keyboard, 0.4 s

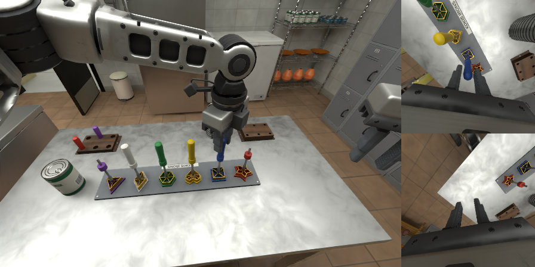R 300 225 179, 0 100 0, -90 0 44, 28. L 56 299 285, 1 100 0, 64 -1 77, 28. Base. Head 3 43. Camera 455, 0 68 73, 100 0 0

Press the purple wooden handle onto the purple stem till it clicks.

L> r9 z2
